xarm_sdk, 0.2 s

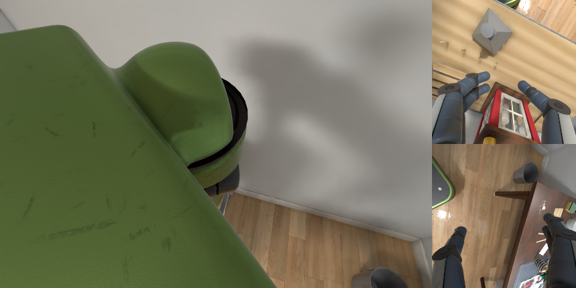R 339 -316 111, 40 -15 -90, 85 -31 43, 126, tips 0 -75 146, 12 74 147, -12 74 147. L 64 628 182, 3 0 -100, -93 36 -3, 47, tips 0 33 145, 12 -32 147, -12 -31 147. Base. Head 68 55. Camera 59 69 998, 22 54 -82, 93 -38 0
right.set_servo_cartesian([339.1, -316.1, 110.8, 154.7, 0.0, 69.9])
right.set_gripper_position(850)
right.move_thumb(0.0, -74.9, 145.6)
right.move_index(11.5, 73.7, 146.7)
right.move_middle(-11.5, 73.7, 146.7)
left.set_servo_cartesian([64.2, 627.9, 182.2, -178.4, 0.6, -111.0])
left.set_gripper_position(316)
left.move_thumb(0.0, 32.6, 145.3)
left.move_index(11.5, -31.6, 146.5)
left.move_middle(-11.5, -31.2, 146.6)
base.move(0.0, 0.0, 0.0)
head.move(67.7, 54.6)

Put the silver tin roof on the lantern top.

right.set_servo_cartesian([339.1, -316.2, 110.7, 154.8, 0.0, 69.9])
right.move_index(11.5, 73.6, 146.8)
right.move_middle(-11.5, 73.6, 146.8)
left.set_servo_cartesian([73.4, 567.6, 153.7, -177.9, 0.0, -110.5])
left.set_gripper_position(320)
left.move_thumb(0.0, 32.7, 145.3)
left.move_index(11.5, -32.4, 146.5)
base.move(0.1, -0.1, 0.0)
